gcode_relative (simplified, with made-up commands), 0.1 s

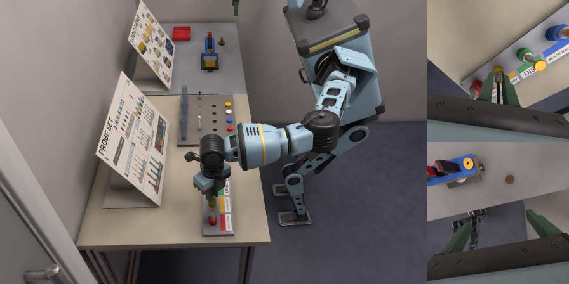R 380 -441 218, 0 0 -100, 0 -100 0, 110. L 510 592 52, 0 0 -100, -76 -65 0, 18. Base. Camera 516 1237 935, -1 -71 -70, -100 2 0

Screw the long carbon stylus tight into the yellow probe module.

T2 G91 G1 X0.0 Y0.0 Z0.0 A0.0 B0.1 C6.3 S10.0
